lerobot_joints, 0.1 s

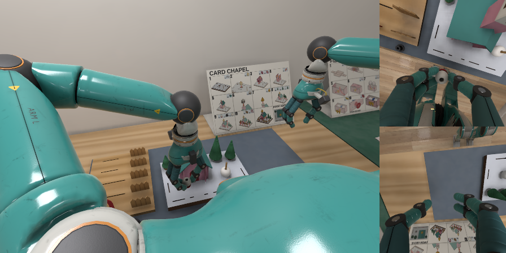R joints 92 87 -76 109 103 -87 -46, 426 -335 1022, 0 0 -100, 3 100 0, 42, tips 0 -30 145, 12 29 147, -12 29 147. L joints 110 54 -91 129 -82 72 21, 315 83 969, 0 0 -100, 26 -96 0, 15, tips 0 17 145, 12 -15 146, -12 -16 147. Torso joints 479. Base. Camera -69 156 1429, 80 -18 -58, -24 -97 -3
{"right_j1.pos": 92.3, "right_j2.pos": 86.9, "right_j3.pos": -76.1, "right_j4.pos": 108.7, "right_j5.pos": 102.7, "right_j6.pos": -86.8, "right_j7.pos": -46.1, "right_grip.pos": 33, "right_thumb_x.pos": 0.0, "right_thumb_y.pos": -29.7, "right_thumb_z.pos": 145.2, "right_index_x.pos": 11.5, "right_index_y.pos": 28.9, "right_index_z.pos": 146.9, "right_middle_x.pos": -11.5, "right_middle_y.pos": 28.9, "right_middle_z.pos": 146.7, "left_j1.pos": 109.9, "left_j2.pos": 53.6, "left_j3.pos": -91.2, "left_j4.pos": 129.1, "left_j5.pos": -81.6, "left_j6.pos": 71.9, "left_j7.pos": 20.9, "left_grip.pos": 12, "left_thumb_x.pos": 0.0, "left_thumb_y.pos": 16.9, "left_thumb_z.pos": 145.3, "left_index_x.pos": 11.5, "left_index_y.pos": -15.5, "left_index_z.pos": 146.4, "left_middle_x.pos": -11.5, "left_middle_y.pos": -15.8, "left_middle_z.pos": 146.8, "t1.pos": 478.7, "forward.pos": 0.0, "left.pos": 0.0, "turn_left.pos": 0.0}

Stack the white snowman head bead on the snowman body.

{"right_j1.pos": 92.5, "right_j2.pos": 87.1, "right_j3.pos": -75.9, "right_j4.pos": 108.8, "right_j5.pos": 102.8, "right_j6.pos": -86.9, "right_j7.pos": -46.0, "right_grip.pos": 33, "right_thumb_x.pos": 0.0, "right_thumb_y.pos": -29.6, "right_thumb_z.pos": 145.2, "right_index_x.pos": 11.5, "right_index_y.pos": 29.0, "right_index_z.pos": 146.8, "right_middle_x.pos": -11.5, "right_middle_y.pos": 28.7, "right_middle_z.pos": 146.6, "left_j1.pos": 114.4, "left_j2.pos": 47.0, "left_j3.pos": -88.9, "left_j4.pos": 121.8, "left_j5.pos": -75.8, "left_j6.pos": 73.7, "left_j7.pos": 20.5, "left_grip.pos": 0, "left_thumb_x.pos": 0.0, "left_thumb_y.pos": 8.7, "left_thumb_z.pos": 142.2, "left_index_x.pos": 11.5, "left_index_y.pos": -9.7, "left_index_z.pos": 144.3, "left_middle_x.pos": -11.5, "left_middle_y.pos": -9.2, "left_middle_z.pos": 144.5, "t1.pos": 477.8, "forward.pos": 0.0, "left.pos": 0.0, "turn_left.pos": 0.0}
